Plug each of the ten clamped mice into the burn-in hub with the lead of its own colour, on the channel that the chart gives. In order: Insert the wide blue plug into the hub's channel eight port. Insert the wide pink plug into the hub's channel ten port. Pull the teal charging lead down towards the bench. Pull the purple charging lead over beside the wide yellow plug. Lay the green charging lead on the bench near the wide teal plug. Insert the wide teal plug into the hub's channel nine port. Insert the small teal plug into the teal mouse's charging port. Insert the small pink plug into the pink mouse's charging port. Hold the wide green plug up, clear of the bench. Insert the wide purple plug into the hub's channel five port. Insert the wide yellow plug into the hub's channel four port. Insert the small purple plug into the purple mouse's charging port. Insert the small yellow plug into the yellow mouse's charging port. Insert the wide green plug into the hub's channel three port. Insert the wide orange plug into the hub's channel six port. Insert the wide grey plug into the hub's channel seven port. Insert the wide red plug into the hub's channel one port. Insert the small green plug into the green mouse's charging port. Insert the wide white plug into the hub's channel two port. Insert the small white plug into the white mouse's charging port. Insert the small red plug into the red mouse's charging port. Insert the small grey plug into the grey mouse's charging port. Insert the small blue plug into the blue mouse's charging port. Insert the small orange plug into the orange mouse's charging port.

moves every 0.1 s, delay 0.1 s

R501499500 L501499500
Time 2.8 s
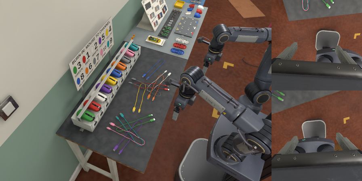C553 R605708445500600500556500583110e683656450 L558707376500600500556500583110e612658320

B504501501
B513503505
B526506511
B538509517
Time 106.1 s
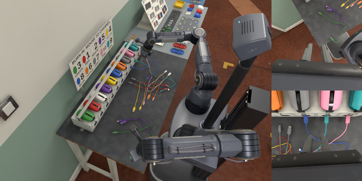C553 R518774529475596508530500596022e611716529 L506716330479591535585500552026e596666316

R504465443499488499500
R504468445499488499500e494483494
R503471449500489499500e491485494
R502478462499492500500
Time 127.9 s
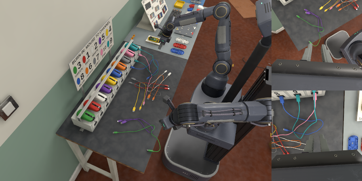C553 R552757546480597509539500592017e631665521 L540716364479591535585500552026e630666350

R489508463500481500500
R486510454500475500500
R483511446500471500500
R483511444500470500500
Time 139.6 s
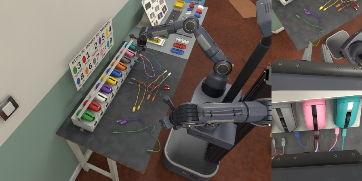C553 R510776544481598508539499592011e592690523 L540716364479591535585500552026e630666350

R493500504
hold
hold
R499500501
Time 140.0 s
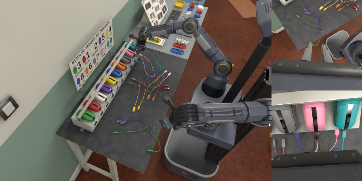C553 R509776544482598508539499592011e591691523 L540716364479591535585500552026e630666350

R503500499e507495503
hold
R503499498
R503499498
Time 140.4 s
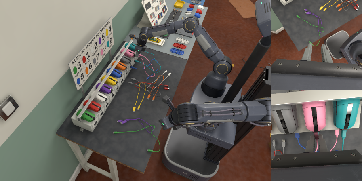C553 R509777544480597509539499592011e592690524 L539716364479591535585500552026e630666350

hold
R501499500500500500500
hold
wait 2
R502499500500500500511 L500510500499496500500
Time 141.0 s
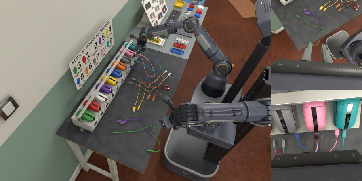C553 R509777544480597509539499592011e593690524 L540716364479591535585500552026e630666350

L499523499498491499500
L499538498497485498500
L497548497497481498500
L496556497497477497500
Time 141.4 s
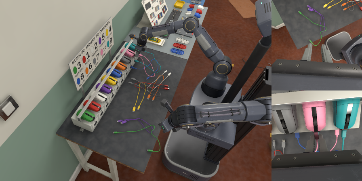C553 R509777544480597509539499592018e593690524 L539725364477592530579500561026e631665351

R502498499 L496559497496476496500
R508491497 L496561497496476496500
R517482494 L496560497497476496500
R530473495 L496559497498476496500
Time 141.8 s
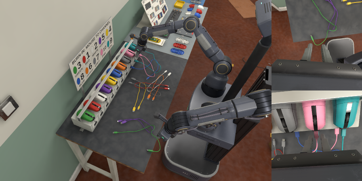C553 R511775544480597509539499592022e594688524 L537749363474595518555500584026e623661357

R541468498499501499504 L496559497498476496500
R551470506499503498500 L496557496498478496500
R555477511498503497500 L496550497498481496500
R559481515498504497500 L496539497499487498500
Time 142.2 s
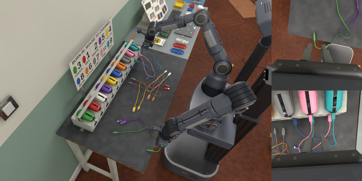C553 R525764543481598509540499592022e608676523 L535773361476597507525499597026e601658362

R559483516498504497500 L497526498499493499500
R561482516498504497500 L499513498
R561483516498504497500 L500504499
R561482517498504497500
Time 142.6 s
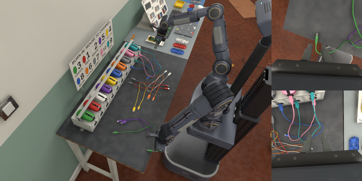C553 R549757550484598508545500589026e626667523 L533785361478598503512500599026e584660364

R560483517498504497500
R558483516498504497500
R558483516498504497500
R556484515498504497500
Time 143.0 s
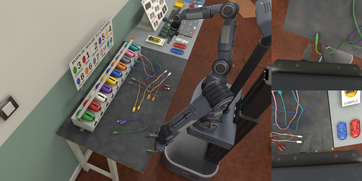C553 R573750557488599506550500587026e643662518 L533785361478597503513500599026e584660364

R550486513499503497500
R539489510499502497500
R527492507
R514495504500501499500
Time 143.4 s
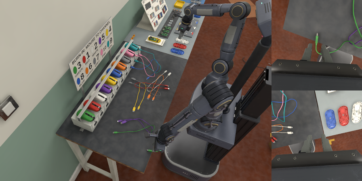C553 R593744563492600505554500584026e654659513 L533785361478597503513500599026e584660364

R506498501
hold
hold
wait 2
L500499499
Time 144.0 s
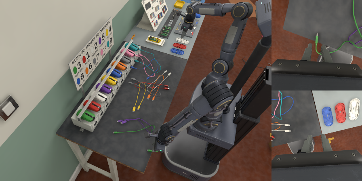C553 R596743564493600505554500584026e655659511 L533785361478597503513500599026e584660364

hold
hold
hold
L492507501500500495493
L483515502499501489500
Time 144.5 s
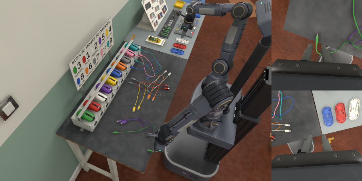C553 R596743564493600505554500584026e655659511 L533785360478597503513500599026e584660364

L477522503498501485500
L478524503498501485500
L486524502498501490500
L494522501
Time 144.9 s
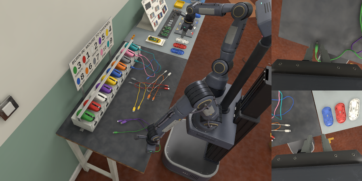C553 R596743564493600505554500584026e655659511 L525793361496600501514500599019e566667369

L500513500500500500500
hold
hold
L501499500500500500481
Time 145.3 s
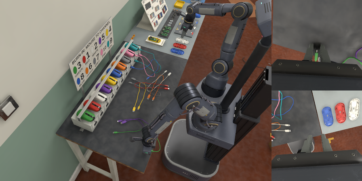C553 R596743564493600505554500584026e655659511 L523799362500600500514500599019e559671370

hold
hold
hold
hold
hold
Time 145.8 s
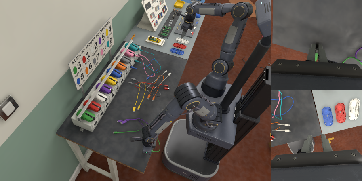C553 R596743564493600505554500584026e655659511 L523799362500600500514500599004e559671370

hold
hold
L500488500
L498476501
L496463502
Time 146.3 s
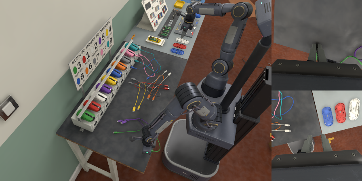C553 R596743564493600505554500584026e655659511 L523797362500600500514500599003e560670370

L496457503
L496451507500501500500
L495450513500503500500
L495449523500506500500
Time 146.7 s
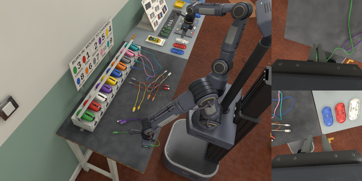C553 R596743564493600505554500584026e655659511 L521778364499600500515500599003e572663370

L496451530500508500500
L497450537500510500500
L497451539500511499500
L497454537500510499500
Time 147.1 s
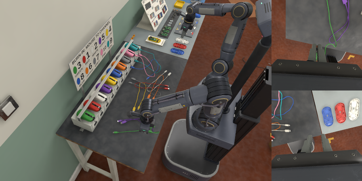C553 R596743564493600505554500584026e655659512 L519758377499600500527500596003e585659368

L497458534500509500500
L498467527500508500500
L499478518500505500500
L500489509500503500500
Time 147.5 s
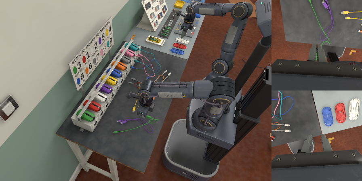C553 R596743564493600505554500584026e655659512 L517743390499600500538501592003e588658367

hold
hold
hold
hold
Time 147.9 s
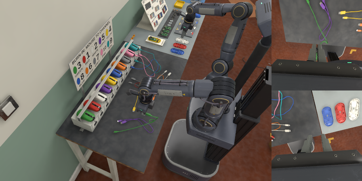C553 R596743564493600505554500584026e655659511 L517741391499600500540501592003e588658368

hold
B501502500
B504510500
B509524500
